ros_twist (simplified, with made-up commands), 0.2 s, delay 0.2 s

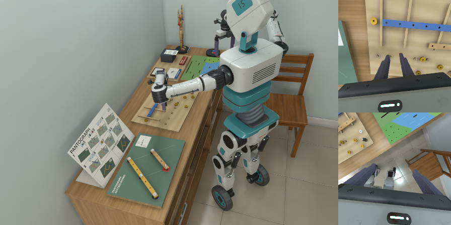R 417 -143 331, 0 0 -100, 0 -100 0, 128. L 403 385 101, 0 0 -100, 75 -66 0, 32. Base. Camera -918 1071 1344, 66 -36 -66, -53 -84 -8

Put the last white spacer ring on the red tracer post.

right_twist: {linear: {x: 0.000, y: 0.000, z: 0.000}, angular: {x: 0.00, y: 0.00, z: 0.00}}
right_gripper: {position: 0.128}
left_twist: {linear: {x: 0.138, y: -0.245, z: -0.001}, angular: {x: -0.02, y: -0.03, z: 0.77}}
left_gripper: {position: 0.032}
cmd_vel: {linear: {x: 0.000, y: 0.000}, angular: {z: 0.00}}
